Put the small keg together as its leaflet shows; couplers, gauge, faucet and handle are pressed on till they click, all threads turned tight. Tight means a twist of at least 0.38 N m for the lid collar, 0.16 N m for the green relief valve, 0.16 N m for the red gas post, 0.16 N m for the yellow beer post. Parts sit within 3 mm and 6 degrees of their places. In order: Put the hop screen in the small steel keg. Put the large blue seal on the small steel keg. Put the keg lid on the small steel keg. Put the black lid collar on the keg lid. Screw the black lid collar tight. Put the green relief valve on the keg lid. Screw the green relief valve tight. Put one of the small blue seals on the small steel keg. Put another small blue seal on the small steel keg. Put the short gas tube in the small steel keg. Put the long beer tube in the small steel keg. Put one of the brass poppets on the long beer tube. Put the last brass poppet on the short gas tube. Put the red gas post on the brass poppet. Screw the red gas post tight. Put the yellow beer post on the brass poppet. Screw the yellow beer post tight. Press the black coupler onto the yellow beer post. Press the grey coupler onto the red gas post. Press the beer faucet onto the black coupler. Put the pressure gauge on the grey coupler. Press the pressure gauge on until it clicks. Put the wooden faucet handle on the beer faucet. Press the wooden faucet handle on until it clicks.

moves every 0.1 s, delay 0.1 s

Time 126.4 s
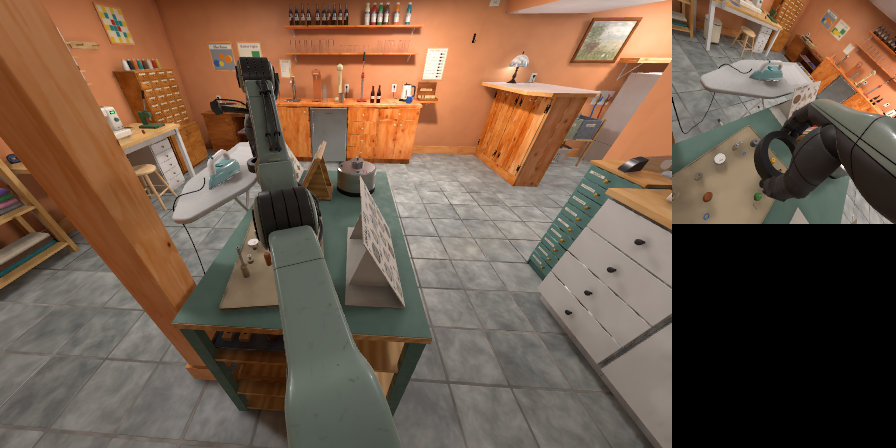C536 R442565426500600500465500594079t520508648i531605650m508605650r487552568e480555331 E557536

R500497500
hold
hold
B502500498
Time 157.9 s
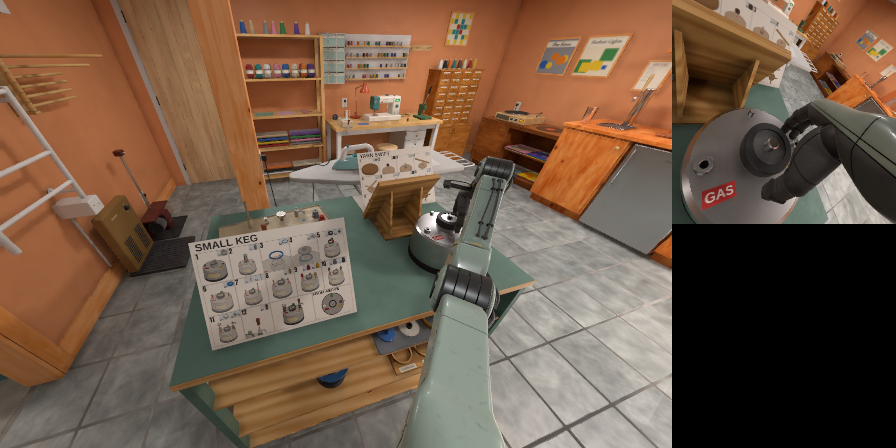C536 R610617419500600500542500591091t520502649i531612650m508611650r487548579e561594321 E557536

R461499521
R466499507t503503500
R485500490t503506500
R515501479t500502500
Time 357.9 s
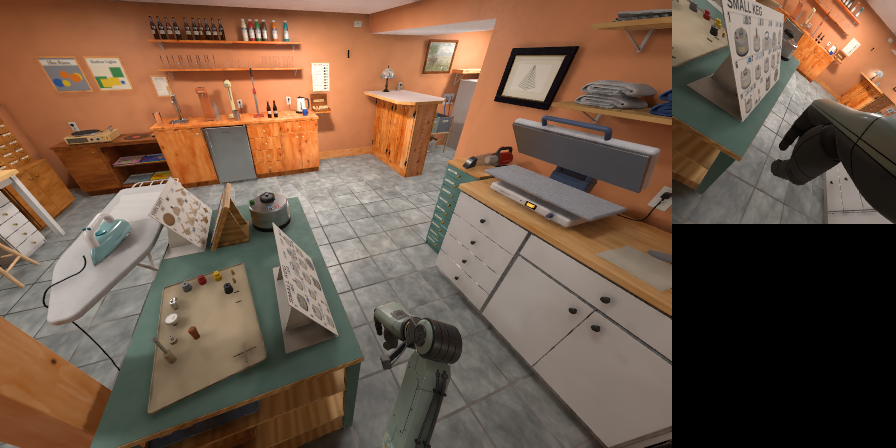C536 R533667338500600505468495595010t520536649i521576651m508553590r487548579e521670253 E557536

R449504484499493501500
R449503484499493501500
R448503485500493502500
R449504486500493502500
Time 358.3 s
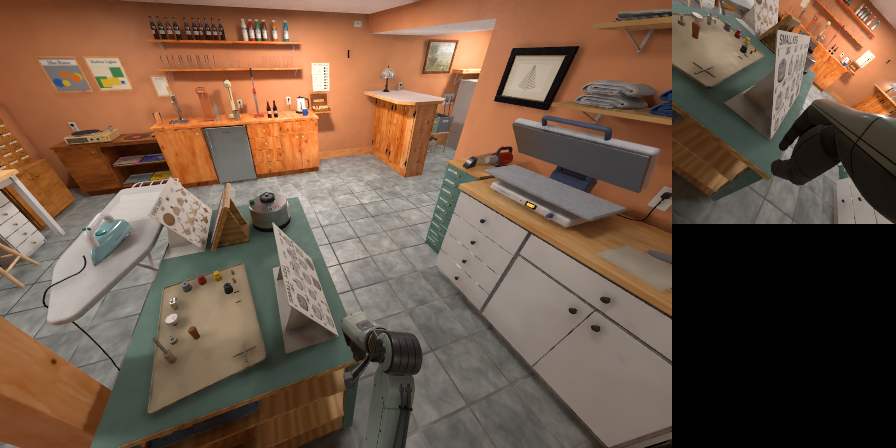C536 R510669331499600505459495591010t520536649i521576651m508553590r487548579e513671243 E557536

R465503490500495501500
R486501495
R497500499500499501500
hold
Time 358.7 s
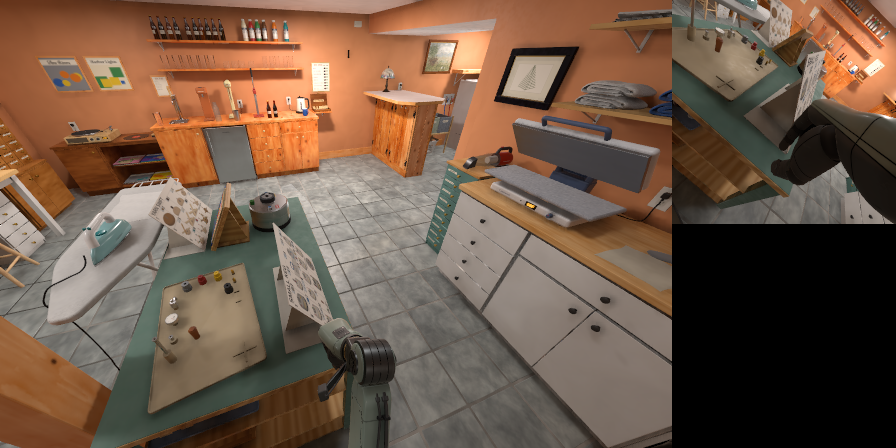C536 R498670328498600505453495588010t520536649i521576651m508553590r487548579e511672237 E557536

hold
hold
hold
R500500501
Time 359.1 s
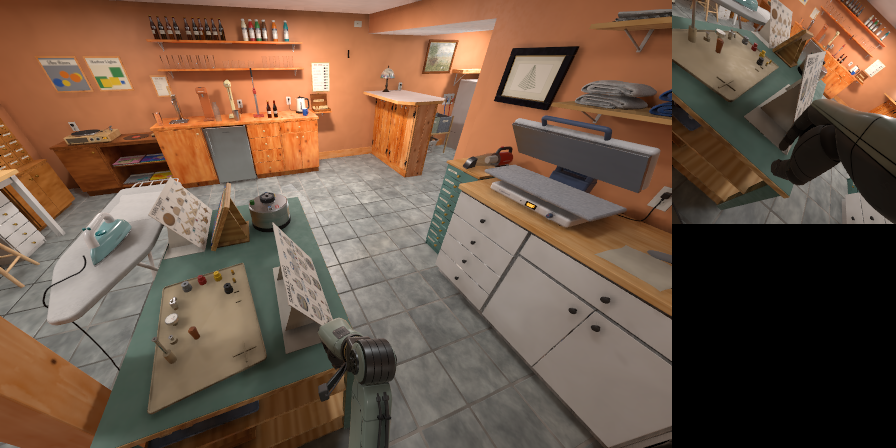C536 R498670328498600505453495588010t520536649i521576651m508553590r487548579e511672237 E557536

hold
hold
R477501495500497500500
R455503489500494500500
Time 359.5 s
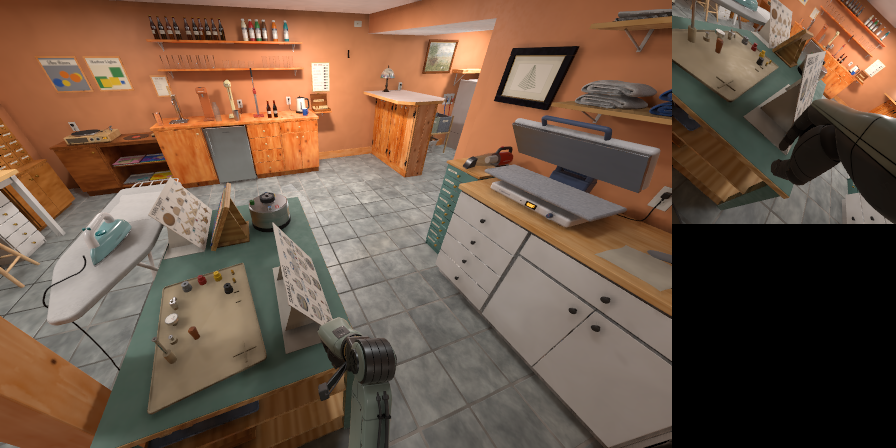C536 R496670328498600505453495588010t520536649i521576651m508553590r487548579e511672237 E557536

R447504488500493500500
R447504489500493500500
R447503491500493501500
R447503493500493501500
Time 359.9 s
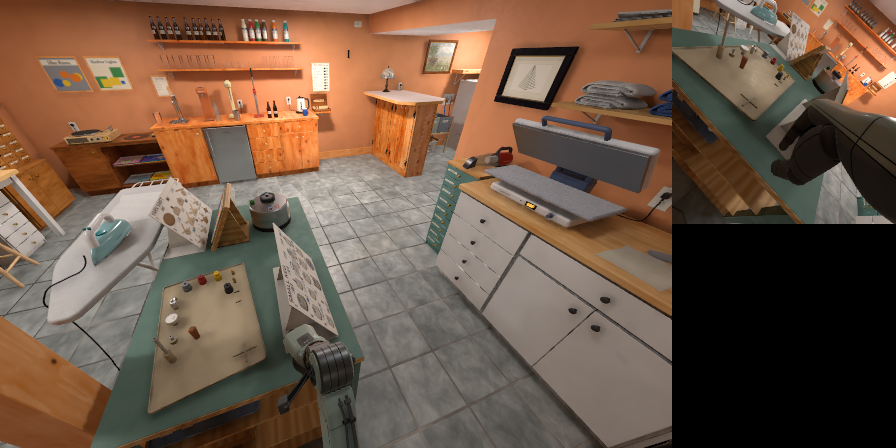C536 R473671323498600504444495582010t520536649i521576651m508553590r487548579e511672235 E557536

R446503496500493501500
R446503499500493501500
R446503503500493501500
R447502507501492501500
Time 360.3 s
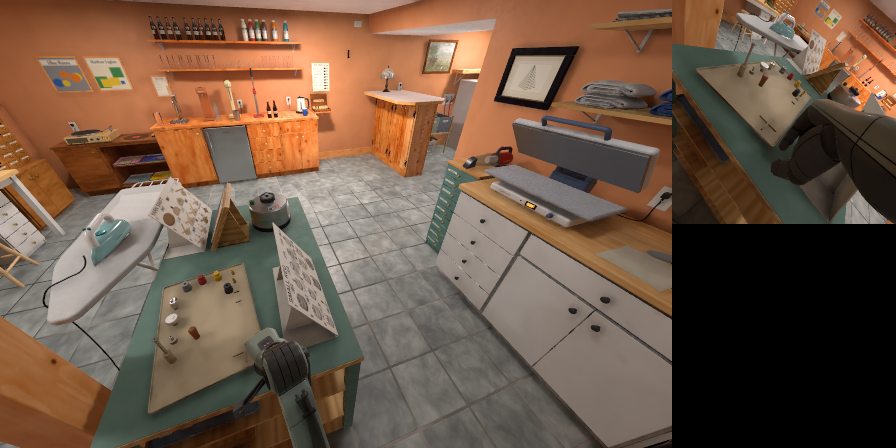C536 R449673322498600504435496576010t520536649i521576651m508553590r487548579e508672241 E557536

R448502510501492501500
R447503511500493502500
R448503514500493501500
R449502516500493501500
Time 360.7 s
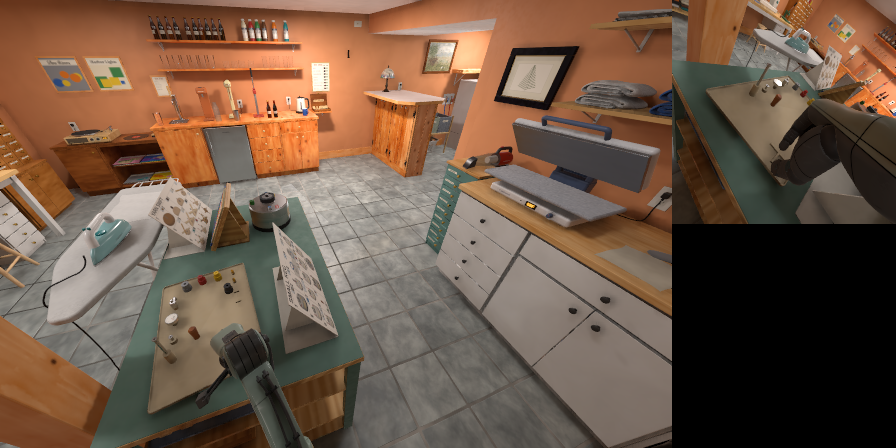C536 R426674326497600504427495568010t520536649i521576651m508553590r487548579e498670252 E557536

R450502519500493501500
R450502521501493501500
R451502521501493501500
R452502522500493501500
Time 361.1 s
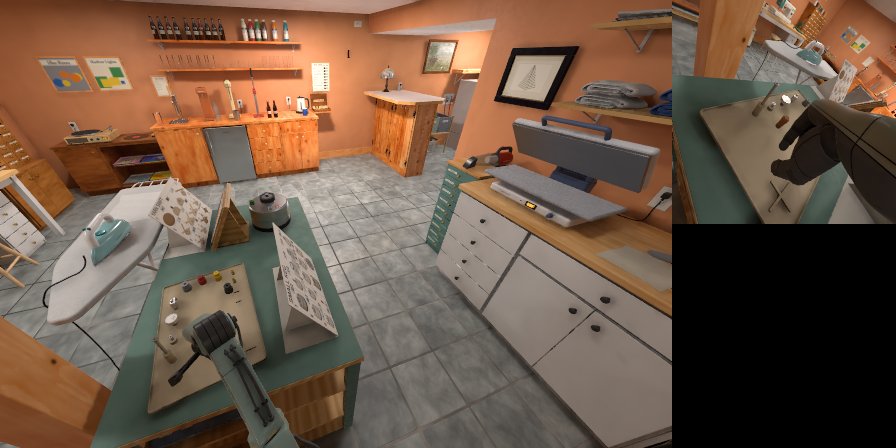C536 R404676334497600503420496560010t520536649i521576651m508553590r487548579e485664263 E557536

R451503523500493502500
R452504523501493502500
R454505522501494501500
R455506520501494501500
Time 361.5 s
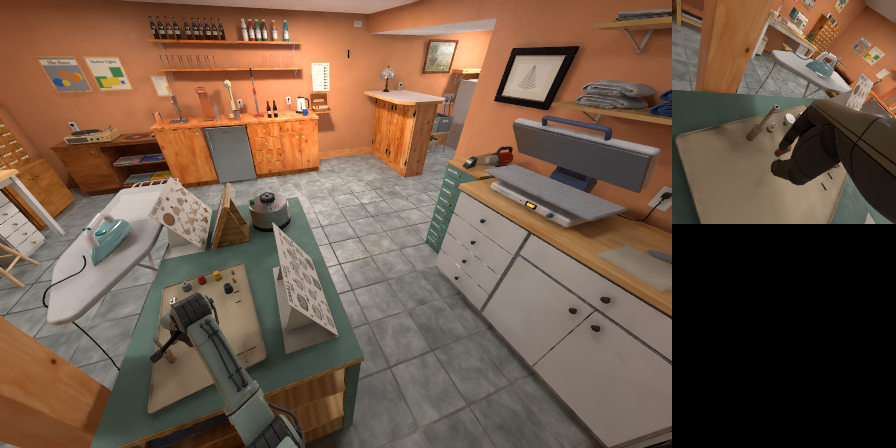C536 R382677344496600502414496551010t520536649i521576651m508553590r487548579e471655275 E557536

R459507518501494501500
R463508516501495501500
R466510515501495502500
R471513513501495502500
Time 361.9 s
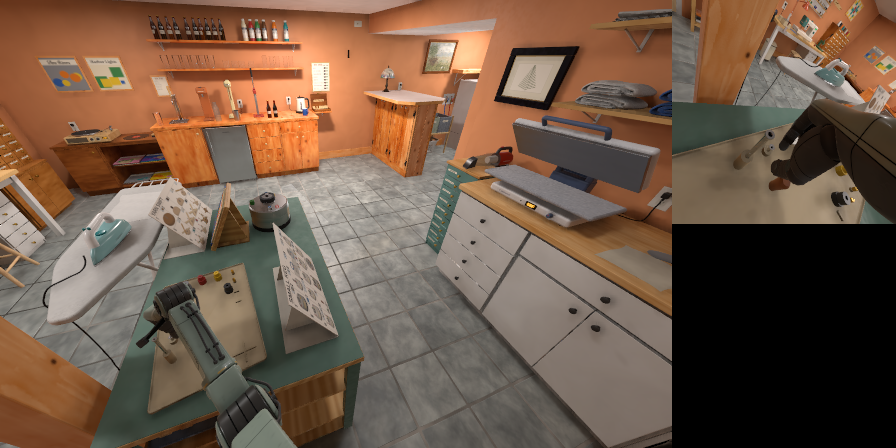C536 R364681352496600502410496543010t520536649i521576651m508553590r487548579e459643284 E557536

R477516510501496501500
R485517506501497501500
R493516504
R498510502
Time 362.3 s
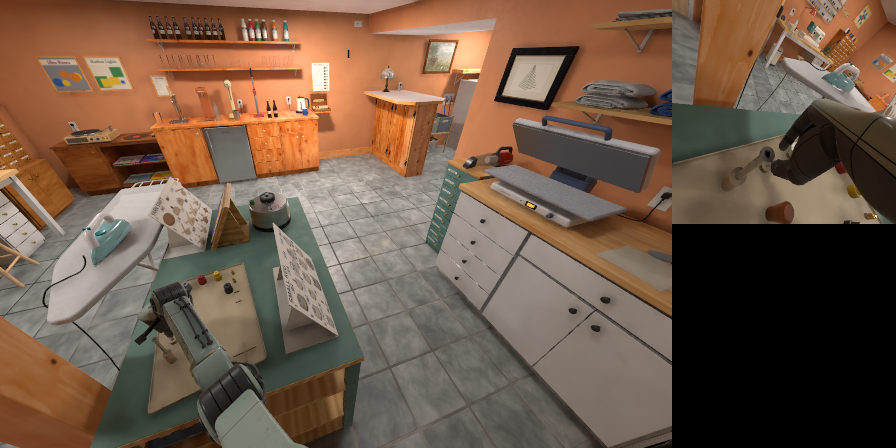C536 R356688355496600502408495538010t520536649i521576651m508553590r487548579e452633289 E557536

hold
hold
hold
hold
R500501500500499500500
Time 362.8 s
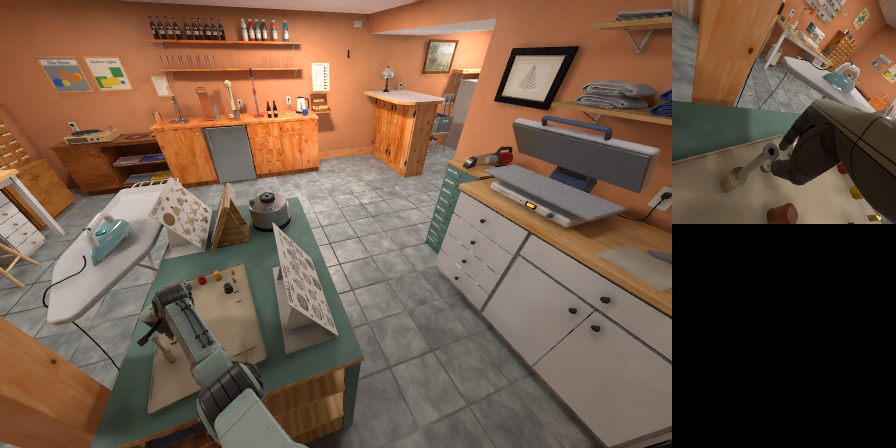C536 R355690356495600502408494538010t520536649i521576651m508553590r487548579e451632290 E557536

hold
hold
hold
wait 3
R501505500
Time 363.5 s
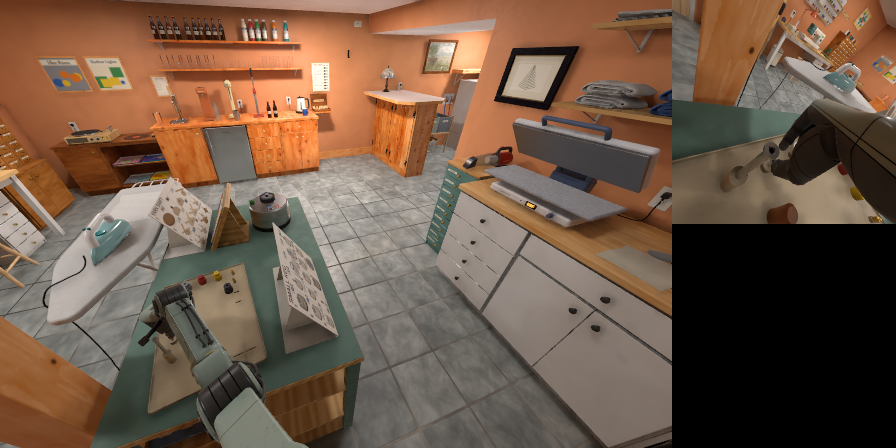C536 R355690356495600502407494537010t520536649i521576651m508553590r487548579e451632290 E557536

R502510500
R502513500
R501513499
R500511499
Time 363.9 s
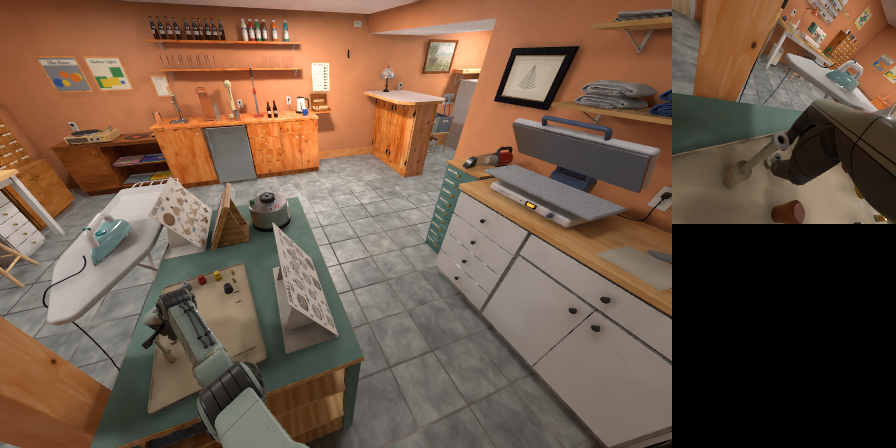C536 R356695356495600502407495537010t520536649i521576651m508553590r487548579e452632290 E557536

R500508500
R500504500
hold
hold
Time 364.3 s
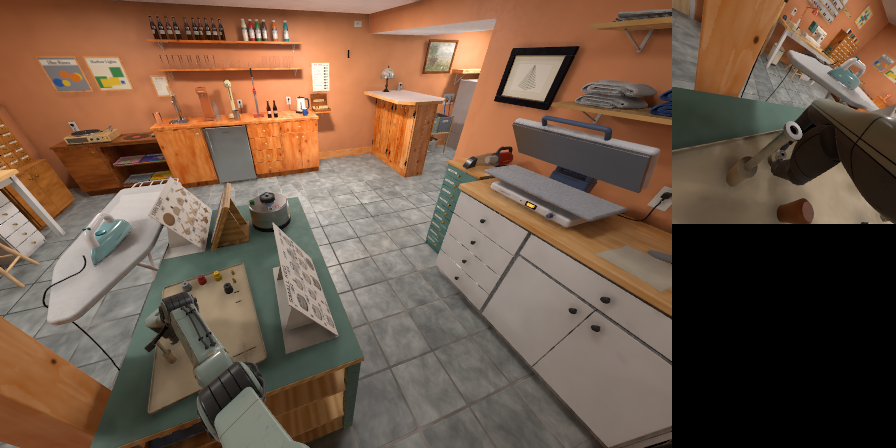C536 R356698356495600502407494537010t520536649i521576651m508553590r487548579e451632290 E557536

Rt500504500i500497500
Rt499507500i500494500
Ri500494500
Rt500506500i501493500
Rt500506500i501493500
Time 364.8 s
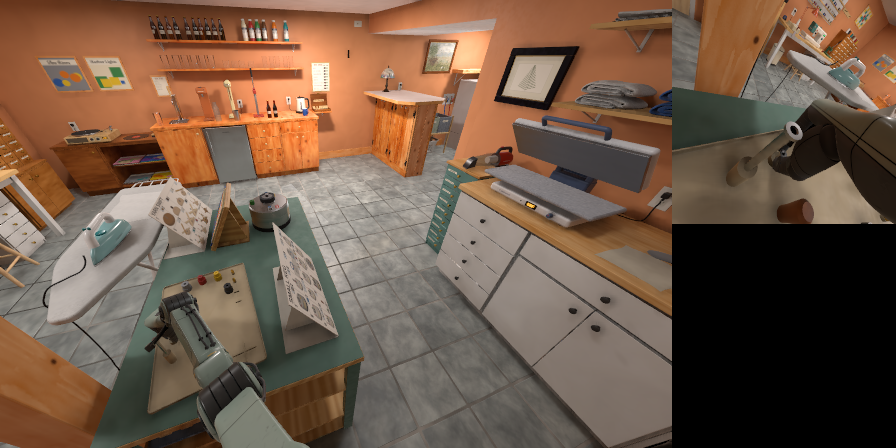C536 R356698356495600502407494537001t519542649i521571651m508553590r487548579e451632290 E557536

Rt500502499i500497499
Rt501506498i501494498m500500499r500500499
Rt501508497i501493497m500500496r500500496
hold
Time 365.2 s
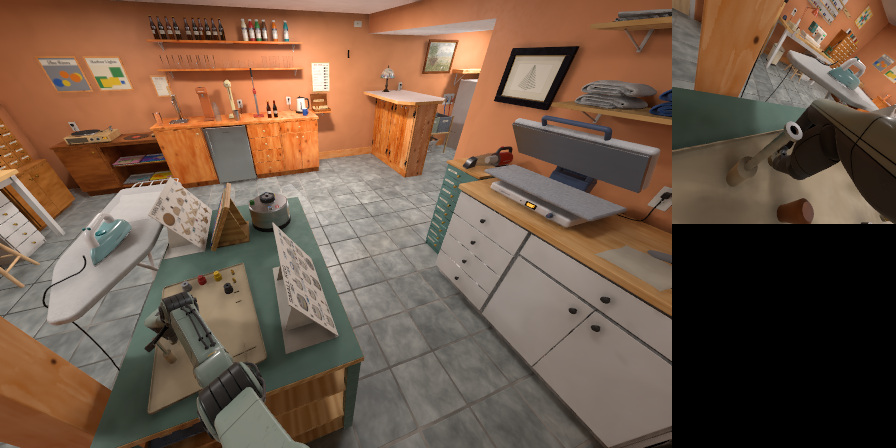C536 R356698356495600502407495537000t519543649i522568651m508553589r487548579e451632290 E557536

Rt501508498i501493498m500500496r500500496
Rm500500496r500500497
Rt502508498m500500496r500500497
Rm500500496r500501497
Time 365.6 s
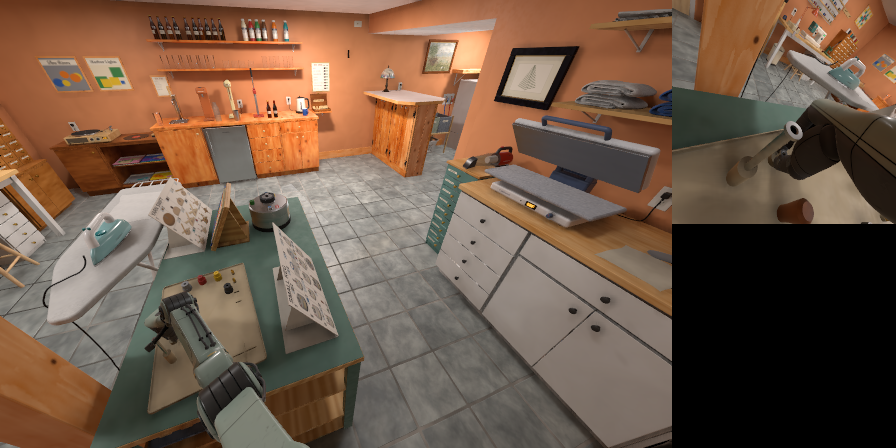C536 R356698356495600502407494537000t519544649i522567650m508553583r487548574e451632290 E557536

R500497500
R501483501m500500497r500501498
R502468503500501500500
R507459510500502500500m500501498r500501498
